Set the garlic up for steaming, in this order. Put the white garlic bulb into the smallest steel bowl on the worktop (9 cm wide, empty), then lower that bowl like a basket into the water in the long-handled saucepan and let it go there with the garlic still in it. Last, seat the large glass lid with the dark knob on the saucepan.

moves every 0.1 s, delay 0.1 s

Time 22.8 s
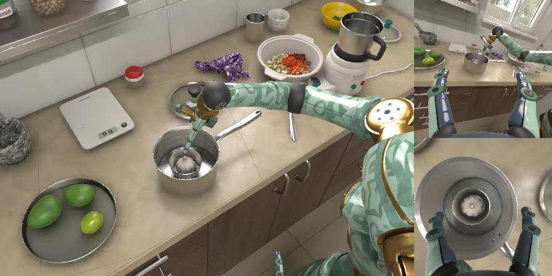C551 R489691404458591505512500599083t500444593i500554595e562676422 L521662303468507594592479533083t500550596i500451597e580700246

R509494550500509502500
R509498551501509501500
R509499551501509502500
R509499550501509502500
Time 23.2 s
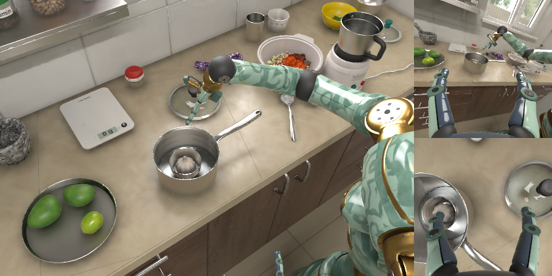C551 R492689426458590512525500597083t500444593i500554595e569671428 L521662304468507594592479533083t500550596i500451597e580700246

R509500550501508502500e507497505
R508501549500508502500e505497503
R508503547500507501500
R508504543501505501500
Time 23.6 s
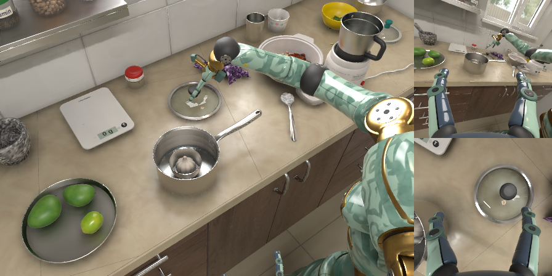C551 R495690449457589517537500593083t500444593i500554595e574669431 L521662304468507594592479533083t500550596i500451597e580700246

R506507531501503501500
R504507519
R503504508
hold
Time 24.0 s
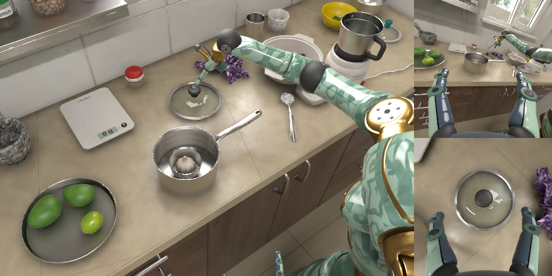C551 R497693461457588519541500591083t500444593i500554595e574668432 L521662304468507594592479533083t500550596i500451597e580700246

hold
R501499499
Rt500507503i500490502
R499505500t500518503i500484502
R497511501
